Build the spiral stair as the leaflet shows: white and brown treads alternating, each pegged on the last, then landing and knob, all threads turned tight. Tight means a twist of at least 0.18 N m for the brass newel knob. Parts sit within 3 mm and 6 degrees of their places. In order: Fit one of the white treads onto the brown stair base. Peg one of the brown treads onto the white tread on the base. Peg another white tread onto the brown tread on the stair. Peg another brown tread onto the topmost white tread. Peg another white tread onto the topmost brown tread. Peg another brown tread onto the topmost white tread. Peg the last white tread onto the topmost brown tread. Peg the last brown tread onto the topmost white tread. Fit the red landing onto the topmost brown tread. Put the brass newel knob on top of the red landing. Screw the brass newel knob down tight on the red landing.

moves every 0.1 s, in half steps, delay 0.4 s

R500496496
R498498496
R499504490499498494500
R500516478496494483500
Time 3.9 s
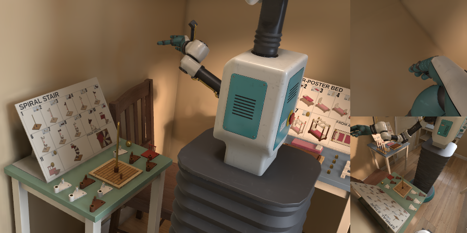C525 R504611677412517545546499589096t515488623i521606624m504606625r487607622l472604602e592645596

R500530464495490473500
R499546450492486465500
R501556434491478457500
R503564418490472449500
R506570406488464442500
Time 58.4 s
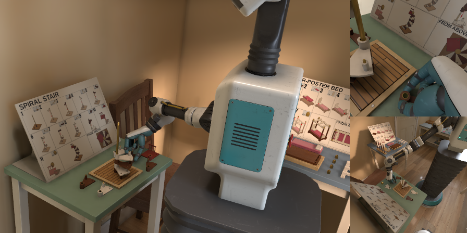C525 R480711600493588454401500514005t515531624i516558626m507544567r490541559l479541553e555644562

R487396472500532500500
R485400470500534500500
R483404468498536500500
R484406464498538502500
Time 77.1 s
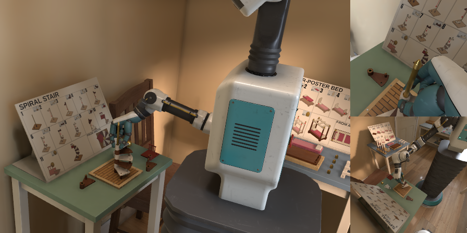C525 R468688578490590458403500523005t516532624i516560626m506544566r490541559l479540554e567650556

Rm500500505r500500504l500499504
Rm500500505r500500504l500499504
Rm500500505r500500503
Rm500500502r500500502
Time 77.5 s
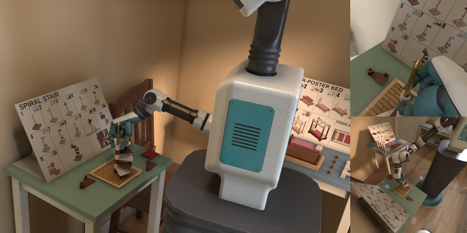C525 R468688578490590458403500523011t515528624i515564626m506544566r490540560l479540554e567651555

Rm500500502r500500502l500500501
hold
hold
R503480508t500498500i500502499m500500501
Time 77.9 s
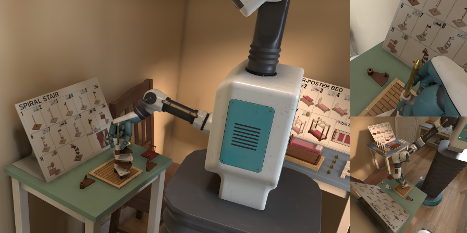C525 R468688578490590458403500523011t515528624i515566626m506543573r490540565l478539559e567651555

R506462521
R507444529
R509432529500504500500
R510414521500510500500
R507404509500514500500
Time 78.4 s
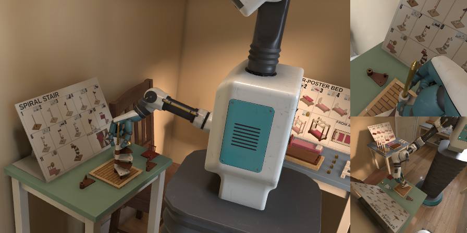C525 R468686579490590458403500523013t515527624i516566625m506543574r490540566l478539559e567650556

R503412494500516500500
R496426481500516500500
R487446468498516500500
R480462460498516500500
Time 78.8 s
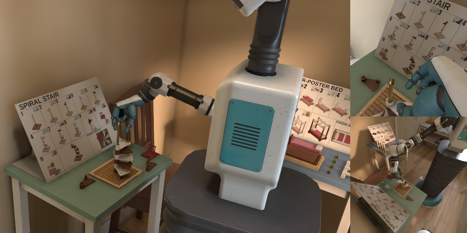C525 R470669585488590459404500529014t515526624i516567625m506543574r490540566l478539559e572639567

R469486450500518500500
R458502443500520502500
R449522436500522502500
R443538431500522500500
